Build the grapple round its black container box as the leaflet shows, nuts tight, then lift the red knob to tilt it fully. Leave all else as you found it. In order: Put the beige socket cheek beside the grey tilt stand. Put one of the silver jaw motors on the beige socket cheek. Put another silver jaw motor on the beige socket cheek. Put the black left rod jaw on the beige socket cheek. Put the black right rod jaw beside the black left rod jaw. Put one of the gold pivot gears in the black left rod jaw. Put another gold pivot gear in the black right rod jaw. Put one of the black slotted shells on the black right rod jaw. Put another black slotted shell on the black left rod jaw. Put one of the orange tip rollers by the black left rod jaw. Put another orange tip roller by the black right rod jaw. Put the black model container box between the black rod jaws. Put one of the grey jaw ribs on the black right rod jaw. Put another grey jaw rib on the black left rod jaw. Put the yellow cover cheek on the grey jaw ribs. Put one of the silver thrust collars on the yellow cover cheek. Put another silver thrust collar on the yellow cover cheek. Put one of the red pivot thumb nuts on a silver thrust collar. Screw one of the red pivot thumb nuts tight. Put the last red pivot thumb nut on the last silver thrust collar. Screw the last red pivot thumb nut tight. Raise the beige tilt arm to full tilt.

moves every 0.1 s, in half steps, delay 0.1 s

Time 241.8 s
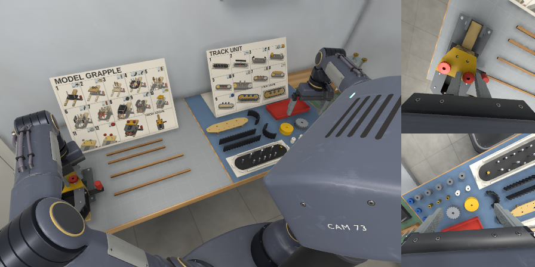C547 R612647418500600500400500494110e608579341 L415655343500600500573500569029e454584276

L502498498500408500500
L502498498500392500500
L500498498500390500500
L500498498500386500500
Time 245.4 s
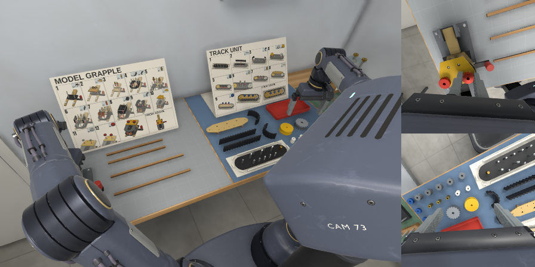C547 R612647418500600500400500494110e608579341 L414655343500600500599500484022e462580283

L502498498500614500500
L502498498502612500500
L502498498502616500500
L502498496502614500500
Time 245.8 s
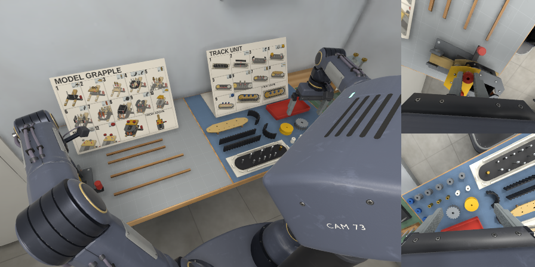C547 R612647418500600500400500494110e608579341 L414655343500600500552500415022e461580281

L502498496500616500500
L502498496500614500500
L502498496500612500500
L502498496500614500500
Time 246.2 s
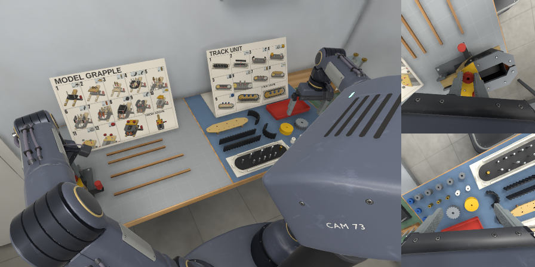C547 R612647418500600500400500494110e608579340 L414655343500600500467500405022e460581280

L502498496500614500500
L502498496500614500500
L502498496500612500500
L502498496500614500500
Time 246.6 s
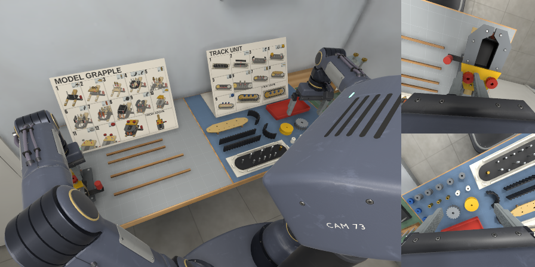C547 R612647418500600500400500494110e608579340 L414655343500600500404500474022e458581279

L502498496500616500500e489506491
L502498496500614500500
L500498496500616500500
L500498496500612500500
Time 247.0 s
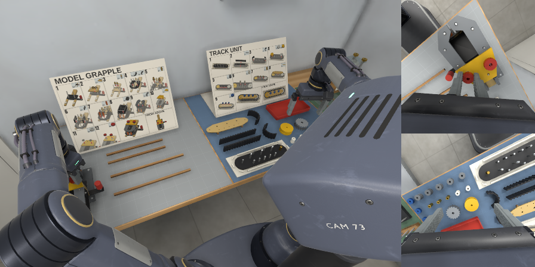C547 R612647418500600500400500494110e608579340 L415655343500600500413500549022e456582278

L500498496500612500500
L500498496500616500500
L500498496500616500500
L500498496500612500500
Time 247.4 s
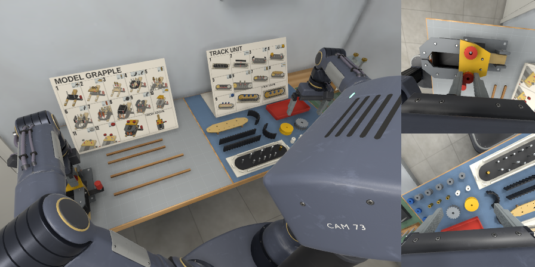C547 R612647418500600500400500494110e608579340 L415656343500600500481500598022e455583277

L500498496500612500500
L500498496500616500500
L500498496500608500500
L500498498500566500500
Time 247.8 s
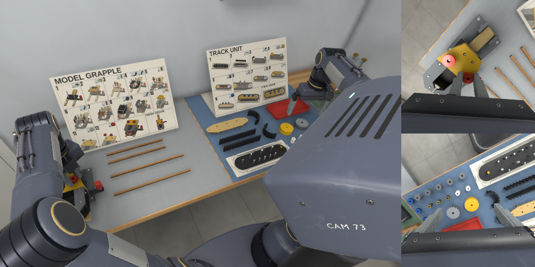C547 R612647418500600500400500494110e608579340 L415656343500600500568500573022e454584276

L500498498500524500500
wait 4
L500498496
hold
hold
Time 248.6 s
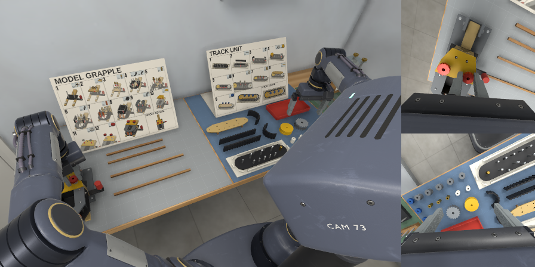C547 R612647418500600500400500494110e608579341 L415656343500600500576500565022e454584276

L500498496500500500510
L500498496500500500507
hold
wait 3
L500498500500474500500
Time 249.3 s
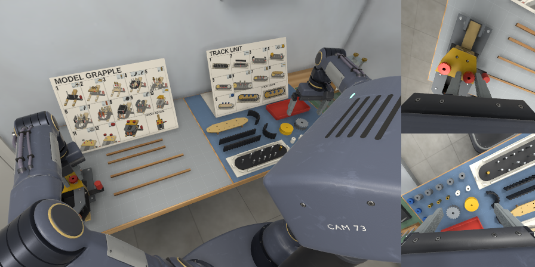C547 R612647418500600500400500494110e608579341 L414655342500600500576500565029e454584275

L500498500500428500500
L502500498500398500500
L502500498500388500500
L500498498500386500500
